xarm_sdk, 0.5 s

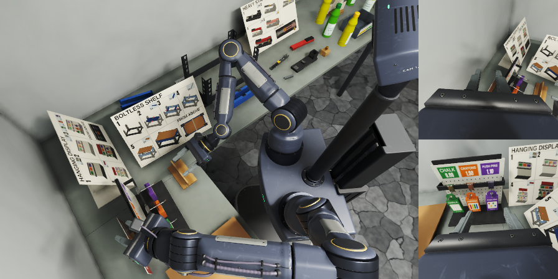R 508 -78 203, 81 44 -39, 48 -88 1, 71. L 628 212 452, 77 -32 -54, -49 -85 -18, 34. Base. Camera 392 351 1149, -1 -50 -87, -100 8 -3
right.set_servo_cartesian([507.5, -78.0, 202.7, 178.9, -67.1, 29.7])
right.set_gripper_position(545)
left.set_servo_cartesian([627.9, 212.4, 452.5, -161.5, -55.0, -44.9])
left.set_gripper_position(263)
base.move(0.0, 0.0, 0.0)

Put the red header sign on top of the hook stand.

right.set_servo_cartesian([506.4, -78.6, 203.2, 179.0, -67.1, 29.6])
left.set_servo_cartesian([728.0, 202.3, 353.2, -163.4, -49.2, -56.7])
base.move(0.1, -0.1, 0.0)
